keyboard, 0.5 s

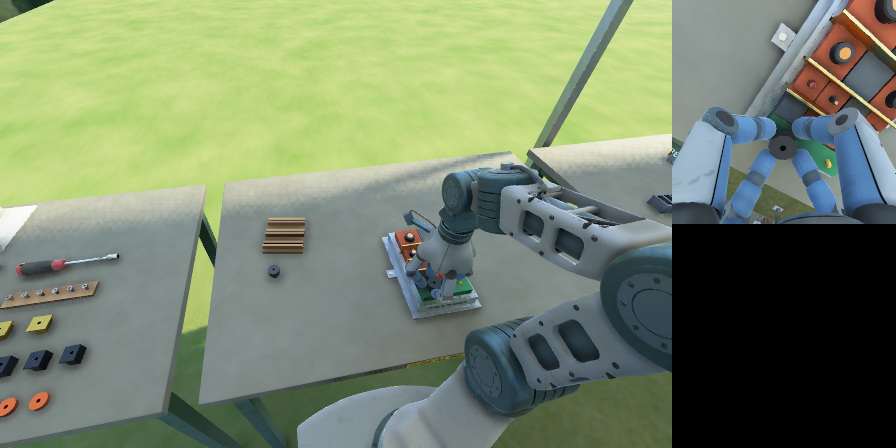R 219 571 379, 0 100 0, 100 0 0, 31, tips 0 -25 156, 25 0 157, 0 25 157, -26 0 156. Base. Camera 651, 0 71 70, 100 0 0

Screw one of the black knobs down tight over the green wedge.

> q63 z5 thumb 0 -3 1 index 3 0 0 middle 0 2 0 ring -2 0 1
